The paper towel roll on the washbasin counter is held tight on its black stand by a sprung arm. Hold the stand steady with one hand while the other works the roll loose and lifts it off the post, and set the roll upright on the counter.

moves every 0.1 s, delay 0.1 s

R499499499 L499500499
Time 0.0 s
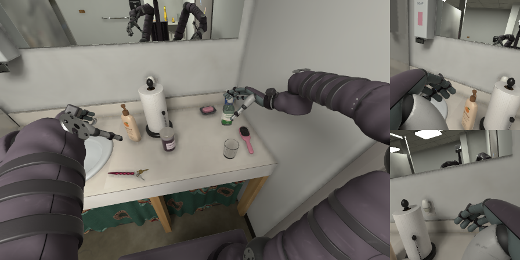C543 R537593388422561510493475597114t515476637i521609641m504609641r487610636l472611618e574537274 L431575336529568568581520445114t515524637i521391641m504391641r487390636l472389618e486547208

R499496499 L499497499
R499489499e500491500 L499490499e500491500
R499480499e500482500 L499480499e500482500
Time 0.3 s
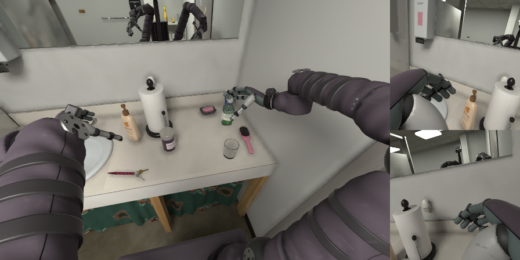C543 R537592388422561510493475597114t515476637i521609641m504609641r487610636l472611618e573536274 L431575336529568567581520445114t515524637i521391641m504391641r487390636l472389618e486546208

R499473499e500474500 L499473499e500474500
R499472499e500472500 L499472499e500472500
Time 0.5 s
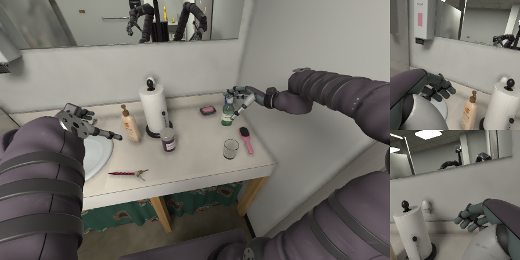C543 R537592388422561510493475597114t515476637i521609641m504609641r487610636l472611618e573535274 L431575336529568568581520445114t515524637i521391641m504391641r487390636l472389618e486546208

R499476499e500474501 L499476499e500474500
R499485499e500482501 L499485499e500482500
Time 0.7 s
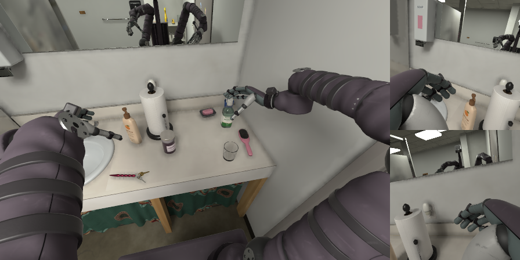C543 R537592388422561510493475597114t515476637i521609641m504609641r487610636l472611618e573536274 L431575336529568568581520445114t515524637i521391641m504391641r487390636l472389618e486546208

hold
hold
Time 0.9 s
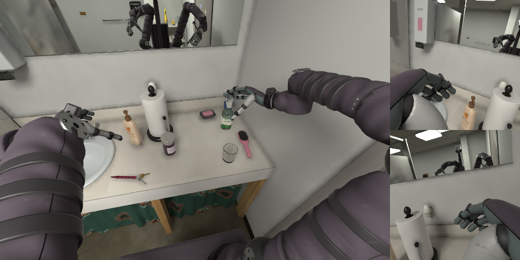C543 R537593388422561510493475597114t515476637i521609641m504609641r487610636l472611618e574537274 L431575336529568568581520445114t515524637i521391641m504391641r487390636l472389618e486547208

hold
hold
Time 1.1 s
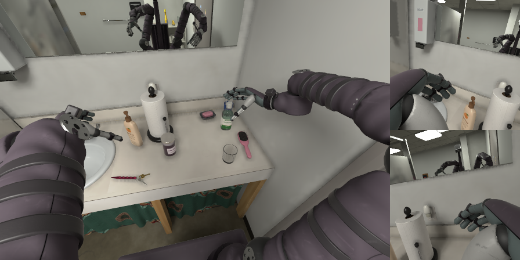C543 R537593388422561510493475597114t515476637i521609641m504609641r487610636l472611618e574537274 L431575336529568567581520445114t515524637i521391641m504391641r487390636l472389618e486547208

Rt500499500i500501500
Rt500494497i500507496m500504498r500502499
Rt500486492i500516490m500512493r500508496l500504497
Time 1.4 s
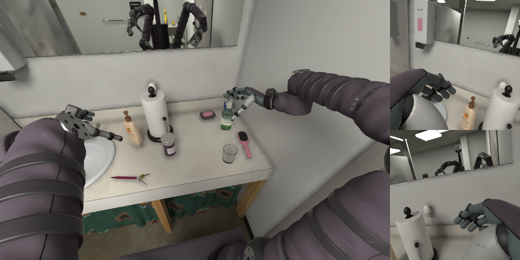C543 R537593388422561510493475597114t515473636i521612640m504611640r487611636l472611618e574537274 L431575336529568567581520445114t515524637i521391641m504391641r487390636l472389618e486547208

Rt500481487i500520486m500516489r500510493l499509494
Rt500484487i500516488m500514489r500519486l498519486
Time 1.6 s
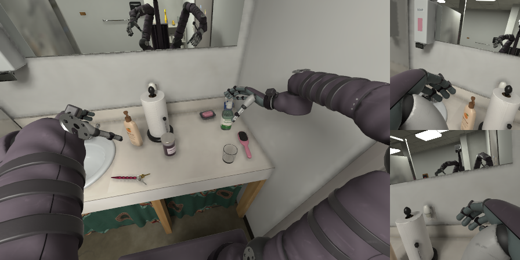C543 R537593388422561510493475597114t515461629i521625631m504621633r487617632l472613617e574537274 L431575336529568568581520445114t515524637i521391641m504391641r487390636l472389618e486547208

Rt500491491i500508493m500512490l498517487
Ri500503497m500508494r500511492
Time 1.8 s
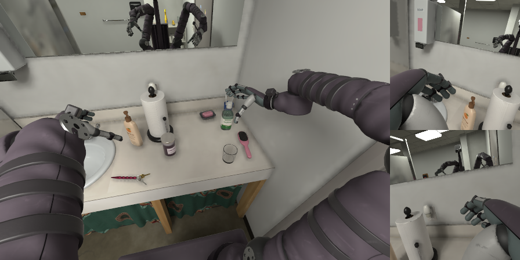C543 R537593388422561510493475597114t515453621i521633624m504629626r487630622l470627607e574537274 L431575336529568568581520445114t515524637i521391641m504391641r487390636l472389618e486547208

Rl499506494
Rr500502498l499504495
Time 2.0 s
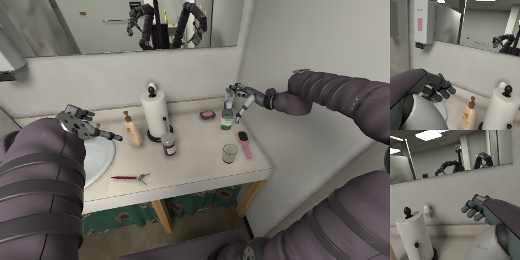C543 R537593388422561510493475597114t515452620i521633624m504633623r487634619l469631603e574537274 L431575336529568568581520445114t515524637i521391641m504391641r487390636l472389618e486547208

Lt504498501i500498499
Lt530479504i501486495m500492500r500497500
Lt562443494i503471488m500474497r499483497l498495497
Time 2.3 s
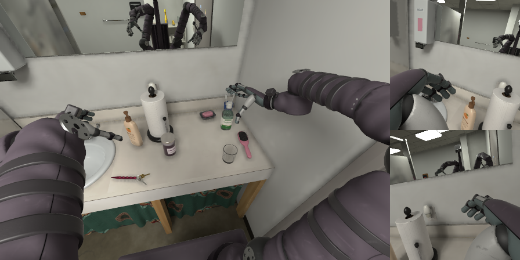C543 R537593388422561510493475597114t515452620i521633623m504634623r487634619l469630603e574537274 L431575336529568568581520445114t519523638i521389640m504390641r487390636l472389618e486547208

Lt564409470i504467482m500454487r497469491l494487491
Lt525395449i504469478m500454479r496465484l490480484
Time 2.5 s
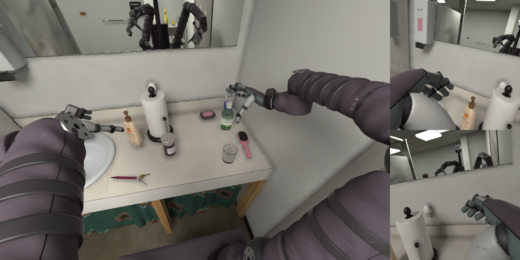C543 R537593388422561510493475597114t515452620i521633623m504634623r487634619l469630604e574537274 L431575336529568567581520445101t569484637i523367632m504370639r487377634l471386617e486547208

Lt485418454r496475485l490480482
Lt473456475i502490490m500488489r498486489l493488487
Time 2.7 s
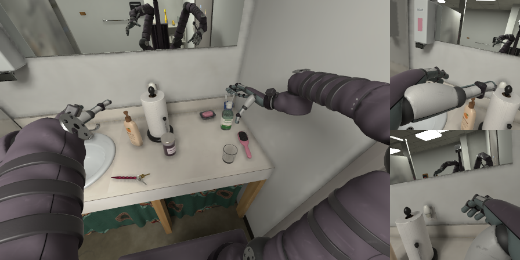C543 R537593388422561510493475597114t515452620i521633623m504634623r487634619l469630604e574537274 L431575336529568568581520445054t588411599i526347617m504337624r484352623l464372606e486547208

Lt485487494i501498497m500498498r499491492l497497497
Lt493501505i502508507m500527519r500504503l499499498
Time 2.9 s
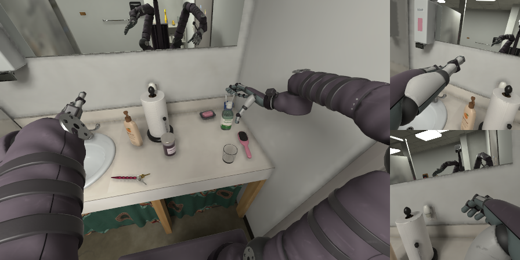C543 R537593388422561510493475597114t515452620i521633623m504634623r487634619l469630604e574537274 L431575336529568568581520445034t568386584i527342612m504331618r482344616l460366600e486547208

Lt491510513i502519517m501589526r503559526l502525517
Lt483517517i502533524m501627479r507617500l510579515
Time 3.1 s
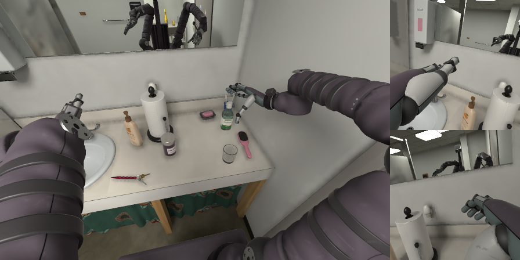C543 R537593388422561510493475597114t515452620i521633623m504634623r487634619l469630604e574537274 L431575336529568568581520445022t564387589i528348617m504352634r483349620l459367600e486547208

Lt475519513i502526517m501597432r508610445l518600473
Lt479514507m501538430r507555422l515565441
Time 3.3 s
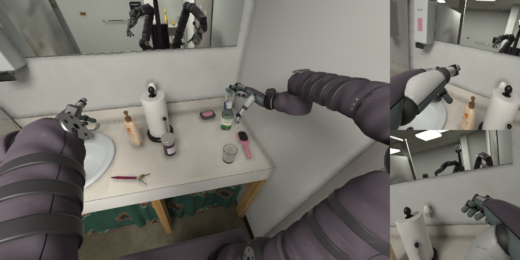C543 R537593388422561510493475597114t515452620i521633623m504634623r487634619l469630604e574537274 L431575336529568567581520445000t551399602i529370634m505454621r487444628l466430619e486547208

Lt488507503i500508504l508519451
Lt496503500m500499489
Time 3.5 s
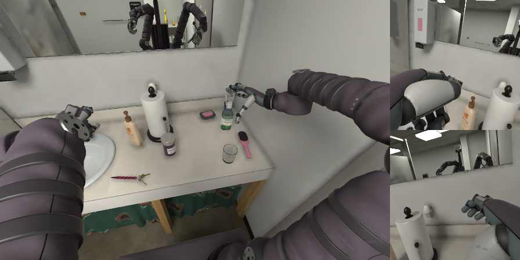C543 R537593388422561510493475597114t515452620i521633623m504634623r487634619l469630604e573537274 L431575336529568567581520445000t536408605i530378638m506469573r491472568l478471569e486547208

Lt500503500l501499493
R496501502500500501500 L497504501500501501500t500503500l500499495
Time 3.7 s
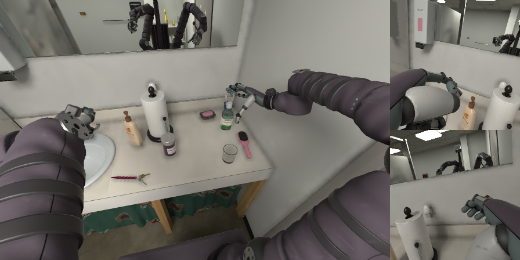C543 R537593388422561510493475597114t515452620i521633623m504634623r487634619l469630604e574537274 L431575336529568568581520445000t534409605i530382640m506469568r491471561l479471560e486547208

R489504506500501502500 L491514504500502503500
R479509511499503504500 L484527508499505505500
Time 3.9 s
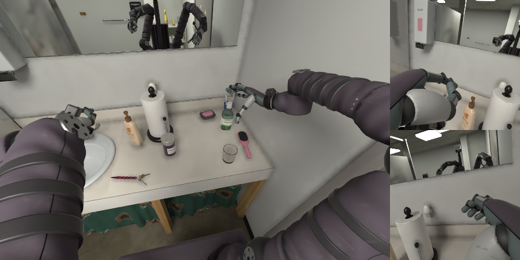C543 R537593388421561510494475597114t515452620i521633623m504634623r487634619l469630604e574537275 L431576336529568567581520445000t535411605i530382640m505469567r491471561l479470557e484546208

R471514516499504507500 L478540513498507508500
R464518520498506510500 L476549516498509510500
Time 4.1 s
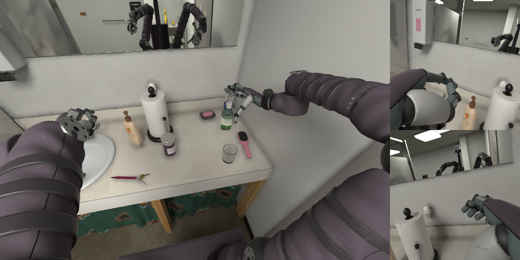C543 R533595390420559511496476597114t515452620i521633623m504634623r487634618l469630604e573537277 L428581337529569566579523442000t534412605i530382640m505469567r491471561l479470556e477542208

R461521523498507512500 L477556520498511513500
R458522524498508514500 L480561524497513515500
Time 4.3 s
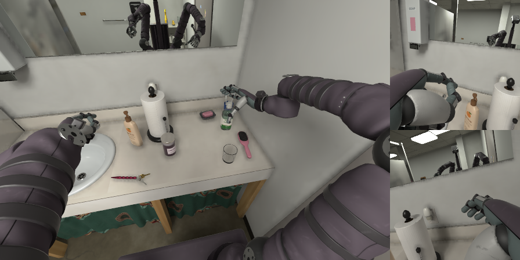C543 R528597394417554513500477597114t515452620i521633623m504634623r487634618l469630604e574539282 L424589340528572564574526438000t534412605i530382640m505469567r491471561l479470556e465538210

R458523524498508515500 L484564526497515517500
R458524525498509516500 L490564529497516518500
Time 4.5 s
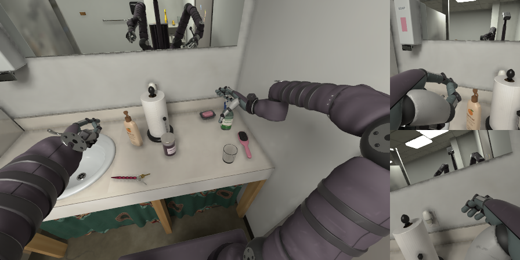C543 R521601398414548516506478597114t515452620i521633623m504634623r487634618l469630604e574540288 L421599344526575560566531432000t534412605i530382640m505469567r491471561l479470556e450534215

R459524525498509517500 L496562530497516519500
R459524524497509517500 L501561531497516519500
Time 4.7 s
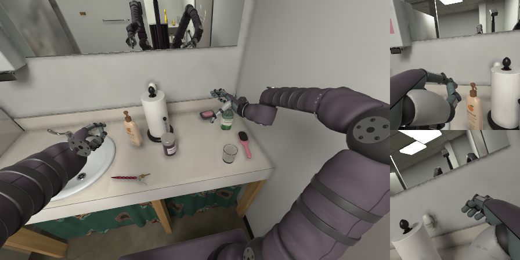C543 R514605403411540520513480597114t515452620i521633623m504634623r487634618l469630604e575543294 L419610349524579556556536426000t534412605i530382640m505469567r491471561l479470556e437533223

R460524523497509517500 L505559533497516519500
R460523523497510517500e492523544 L508558534497516518500
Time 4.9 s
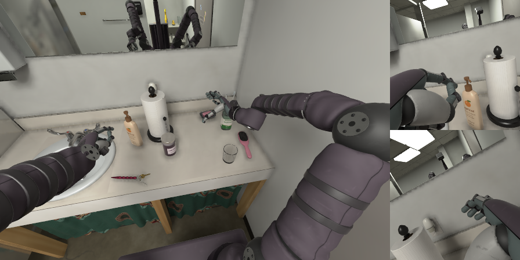C543 R507608407408532524519483597114t515452620i521633623m504634623r487634618l469630604e575547301 L419620354520583553545540420000t534412605i530382640m505469567r491471561l479470556e427533233

R458522523498510517500e488526545 L512557536497515518500
R457522524498510517500 L515556538497515518500
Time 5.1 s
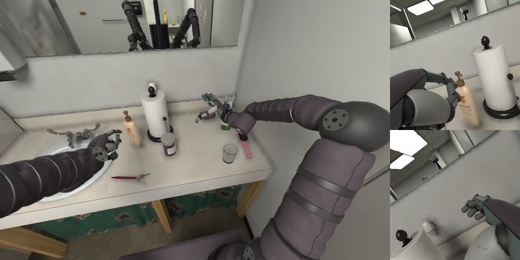C543 R500612411407524528525487596114t515452620i521633623m504634623r487634618l469630604e573550308 L420630359516586549533542416000t534412605i530382640m505469567r491471561l479470556e418535245

R457523524498509516500 L518556540497515517500
R456522524498509515500 L519555541497514516500
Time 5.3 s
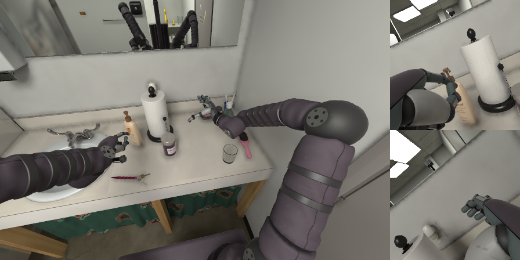C543 R493615415407515532531491595114t515452620i521633623m504634623r487634618l469630604e570555316 L423640366511588546521544412000t534412605i530382640m505469567r491471561l479470556e409540256

R456521524498508514500 L521554543498513515500
R455520524498507511500 L521552544498511513500e477543570
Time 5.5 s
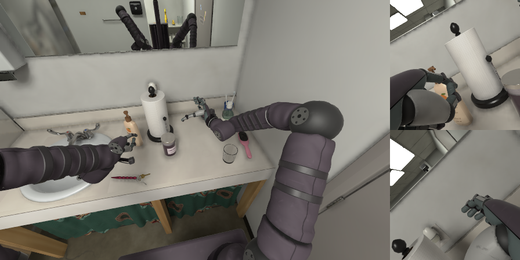C543 R484619421408506538537496593114t515452620i521633623m504634623r487634618l469630604e567560322 L426651374506590544507543410000t534412605i530382640m505469567r491471561l479470556e404546268

R455519524499504508500 L520551546499507509500
R455516522499503505500 L517548545499504505500
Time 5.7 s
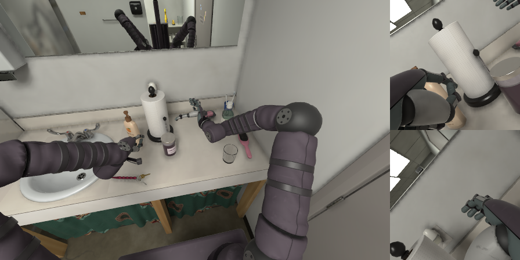C543 R478622424408503540540498592114t515452620i521633623m504634623r487634618l469630604e562566328 L429658380503590543501543410000t534412605i530382640m505469567r491471561l479470556e401553279

R459514519 L513543541
R465510515500501501500 L510535536
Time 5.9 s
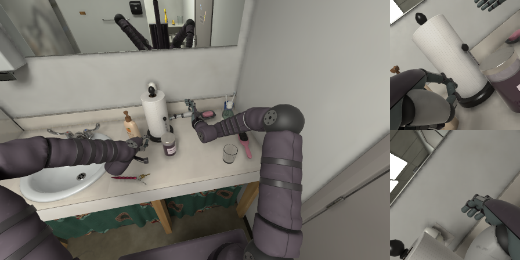C543 R471625428409500541541500591114t515452620i521633623m504634623r487634618l469630604e557570332 L432666387501591542498542409000t534412605i530382640m505469567r491471561l479470556e400561288

R472507512 L506527529
R480504508 L504518521501500500500
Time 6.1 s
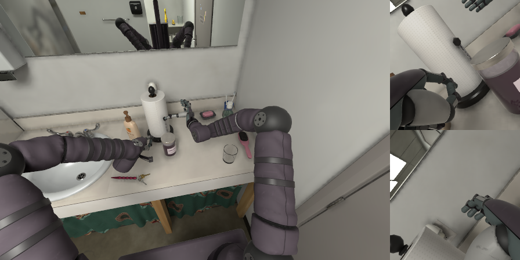C543 R465626430409500541541500591114t515452620i521633623m504634623r487634618l469630604e553573335 L433672393501591542498542409000t534412605i530382640m505469567r491471561l479470556e400566294

R489502505 L501510512
hold
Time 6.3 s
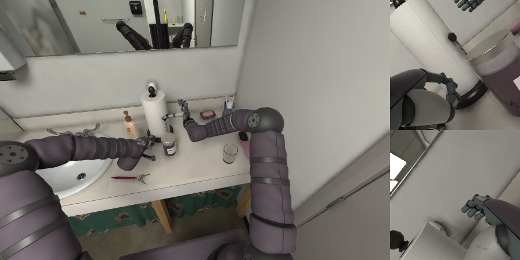C543 R462627432409500541541500591114t515452620i521633623m504634623r487634618l469630604e551574336 L434675397501591542498542409000t534412605i530382640m505469567r491471561l479470556e400569297

hold
hold
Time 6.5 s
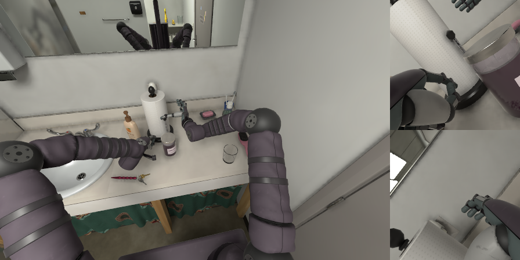C543 R461627433409500541541500591114t515452620i521633623m504634623r487634618l469630604e551575336 L434676398501591542498542409000t534412605i530382640m505469567r491471561l479470556e400569297

L501499499
hold
R501499498
R501498498 L501498498
hold
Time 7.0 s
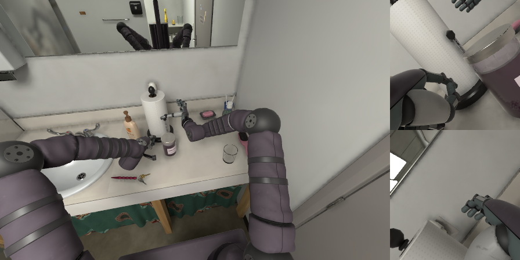C543 R461628432409500541541500591114t515452620i521633623m504634623r487634618l469630604e551574336 L434676398501591542498542409000t534412605i530382640m505469567r491471561l479470556e400569297

hold
hold
